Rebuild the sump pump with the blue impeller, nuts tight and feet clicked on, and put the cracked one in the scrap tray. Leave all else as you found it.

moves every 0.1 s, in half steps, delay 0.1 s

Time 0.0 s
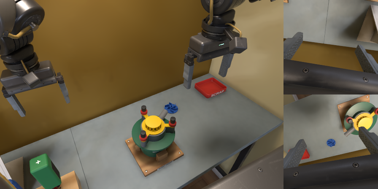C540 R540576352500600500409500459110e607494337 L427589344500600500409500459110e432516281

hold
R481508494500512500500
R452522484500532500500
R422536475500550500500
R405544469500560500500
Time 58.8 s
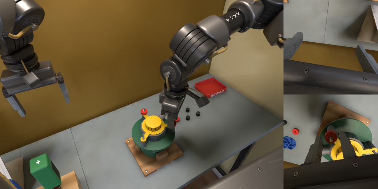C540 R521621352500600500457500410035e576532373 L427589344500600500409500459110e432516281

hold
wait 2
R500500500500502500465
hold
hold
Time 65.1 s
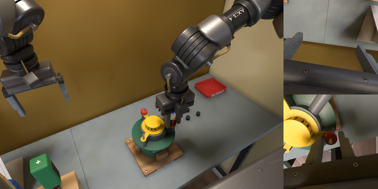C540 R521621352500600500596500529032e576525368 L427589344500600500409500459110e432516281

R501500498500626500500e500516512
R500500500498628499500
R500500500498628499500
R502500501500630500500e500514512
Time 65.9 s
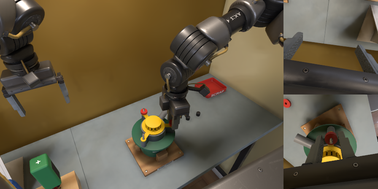C540 R521621352500600500513500401032e576531373 L427589344500600500409500459110e432516281

R501498498500580500500
R501500498
R502500501500506500500
R500500500
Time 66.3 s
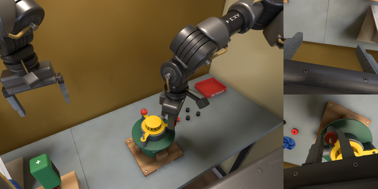C540 R521621352500600500457500410032e576533374 L427589344500600500409500459110e432517281

hold
R501500498500474500469
R500500500500428500500
R500500500500390500500e500484488
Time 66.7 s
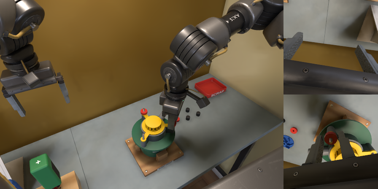C540 R521621352500600500467500406032e576533374 L427589344500600500409500459110e432517281

R500500500500374500500
R502500501500372500500
R502500501500372500500e500482488
R502500501500372500500
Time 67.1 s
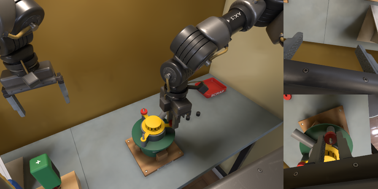C540 R521621352500600500548500413024e576530372 L427589343500600500409500459110e432517281

R502500501500372500500
R502500501500372500500e499482486
R502500501500372500500
R501500503502372501500
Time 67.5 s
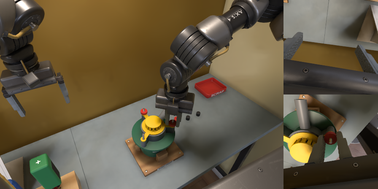C540 R521621352500600500598500481024e576527369 L427589344500600500409500459110e432516281

R499500502502372501500e499482486
R499500502500372500500
R499500502499372502500
R499500502499372502500e502482485
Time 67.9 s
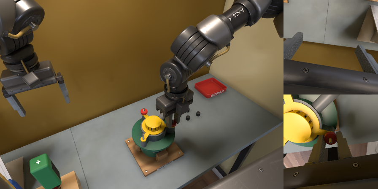C540 R521621352501600500578500562024e576524366 L427589343500600500409500459110e432516281

R499500502499372502500
R500500500499372502500
R500500500499372502500
R500500500499374502500e499484481
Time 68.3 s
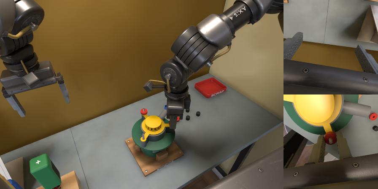C540 R521621352501600500503500600024e575520363 L427589343500600500409500459110e432516281

R500500500499372502500
R500500500500372500500
R500500500500372500500
R500500500500372500500e495484481
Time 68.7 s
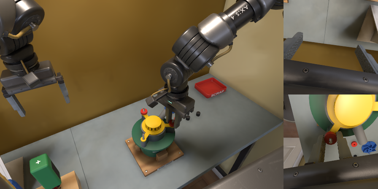C540 R521621352500600500425500566024e575517360 L427589344500600500409500459110e432517281

R500500500500372500500
R500500500500372500500
R500500500500372500500e494486478
R500500500500398500500
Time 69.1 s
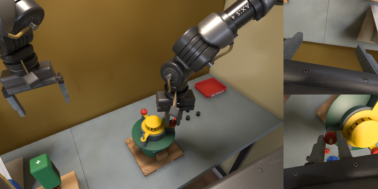C540 R521621352500600500401500486024e574515357 L427589344500600500409500459110e432516281

R500500500500444500500
hold
hold
hold
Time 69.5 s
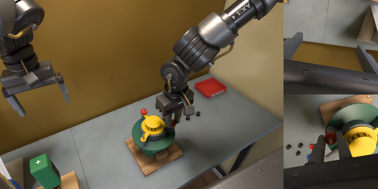C540 R521621352500600500412500452024e574513354 L427589344500600500409500459110e432516281

hold
hold
R500502500
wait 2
R500502500500548500510
R500502500500596500507
R500502500500624500500e504514518
R500502500500628500500
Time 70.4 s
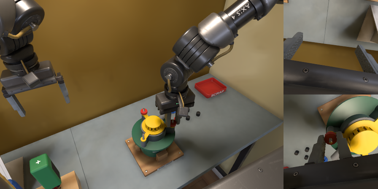C540 R521621352500600500402500480025e574514356 L427589344500600500409500459110e432516281

R500500500500630500500
R501500498500630500500e504512518
R500500500500630500500
R500500500500628500500
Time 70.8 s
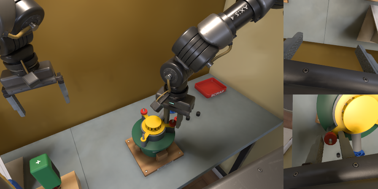C540 R521621352500600500422500562031e575517360 L427589344500600500409500459110e432516281

R500500500500628500500e505516516
R500500500500626500500
R500500500500626500500
R501500498500628500500e501514514
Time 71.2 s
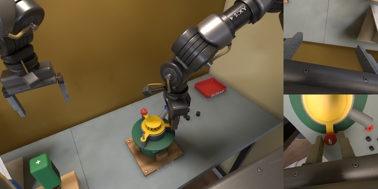C540 R521621352500600500497500600031e576520363 L427589344500600500409500459110e432517281

R501500498500630500500
R500500500500628500500
R500500500500626500500
R502500501500628500500e500514512
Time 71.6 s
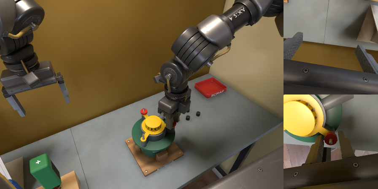C540 R521621352500600500574500567031e576523366 L427589344500600500409500459110e432516281

R500500500500628500500
R501500498501628498500
R501500498498628499500e499516511
R500500500498628499500
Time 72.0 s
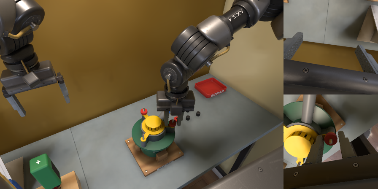C540 R521621352500600500599500486031e576526369 L427589344500600500409500459110e432516281

R500500500500628500500
R500500500500626500500
R500500500500626500500e500514509
R500500500500628500500
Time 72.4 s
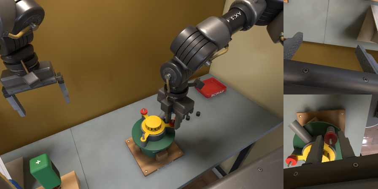C540 R521621352500600500553500415031e576530372 L427589344500600500409500459110e432516281

R500500500500628500500
R500500500500618500500
R502500501500578500500e498506503
R503500499500534500500
